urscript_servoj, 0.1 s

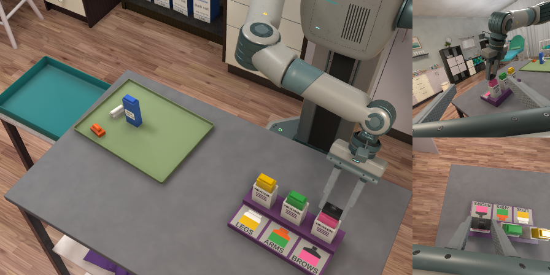R joints 97 -14 -95 74 -111 86 93, 654 223 172, 48 -3 -88, -6 -100 0, 46. L joints -3 33 47 124 -77 74 -43, 488 422 248, 75 -66 -7, -66 -74 -12, 128. Torso joints 683. Base. Camera 1344 289 1243, -53 -33 -78, -53 85 -1
servoj([1.6855, -0.2387, -1.6550, 1.2909, -1.9392, 1.5049, 1.6167]) # right
rq_move(163) # right
servoj([-0.0609, 0.5742, 0.8167, 2.1568, -1.3391, 1.2920, -0.7535]) # left
rq_move(0) # left
set_torso([0.683])
set_base([0.000, 0.000, 0.0000])

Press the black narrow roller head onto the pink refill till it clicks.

servoj([1.6758, -0.2366, -1.6628, 1.2974, -1.9476, 1.4996, 1.6245]) # right
rq_move(182) # right
set_base([0.000, 0.000, 0.0003])
